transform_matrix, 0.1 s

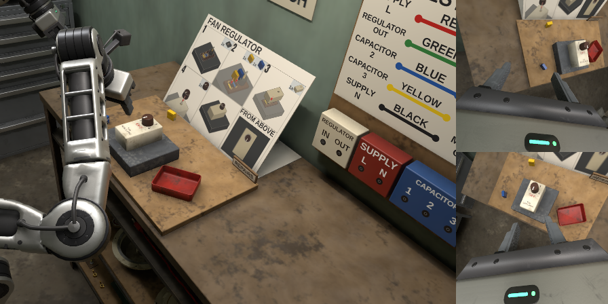R 470 -57 222, 38 40 -83, 70 -72 -3, 52. L 483 268 189, 51 -29 -81, -26 -95 17, 84. Camera 236 -784 707, 47 63 -61, 85 -51 13
right matrix: 0.610 0.698 0.377 0.470 0.571 -0.716 0.402 -0.057 0.550 -0.030 -0.835 0.222; gripper: 0.052
left matrix: 0.816 -0.262 0.515 0.483 -0.122 -0.949 -0.290 0.268 0.565 0.174 -0.807 0.189; gripper: 0.084

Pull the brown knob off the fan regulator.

right matrix: 0.719 0.582 0.380 0.510 0.502 -0.813 0.296 -0.025 0.481 -0.022 -0.876 0.206
left matrix: 0.875 -0.155 0.460 0.479 -0.074 -0.979 -0.190 0.251 0.479 0.132 -0.868 0.183
